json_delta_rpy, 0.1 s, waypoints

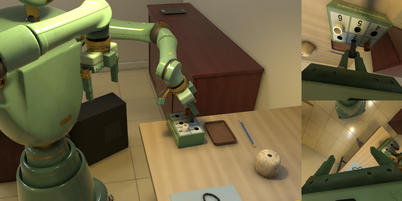R 407 -60 303, 0 0 -100, 0 100 0, 110. L 595 223 112, 36 36 -86, -69 73 1, 19. Camera 888 -639 731, -41 74 -54, 88 48 0

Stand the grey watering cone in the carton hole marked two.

{"right": {"position": {"x": 0.0, "y": 0.1, "z": -0.4}}, "left": {"position": {"x": 0.0, "y": -0.4, "z": -15.1}, "rotation": {"roll": -0.3, "pitch": 0.0, "yaw": -0.5}, "grip": 0.00}}
